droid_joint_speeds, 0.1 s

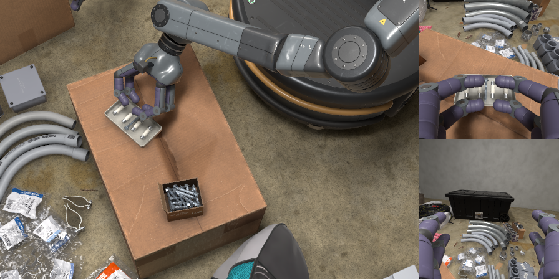R joints 27 98 -62 114 -85 -32 -106, 647 -364 614, 97 24 -7, 25 -97 8, 151, tips 22 -87 176, 22 87 176, -22 87 176, -22 -87 176. L joints 62 2 -103 74 -163 69 8, 622 -150 280, 71 2 -71, 3 -100 0, 15, tips 22 18 156, 22 -17 156, -22 -17 156, -22 17 156. Torso joints 235. Camera 1048 426 1778, -31 -24 -92, -69 72 4

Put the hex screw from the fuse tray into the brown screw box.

[0.00, 0.01, 0.00, 0.01, 0.00, 0.01, 0.00, 0.00, 0.000, 0.000, 0.000, 0.000, 0.000, 0.000, 0.000, 0.000, 0.000, 0.000, 0.000, 0.000, 0.07, -0.03, -0.10, -0.04, 0.08, -0.04, 0.06, 0.90, 0.000, 0.000, 0.000, 0.000, 0.000, 0.000, 0.000, 0.000, 0.000, 0.000, 0.000, 0.000, -0.005]
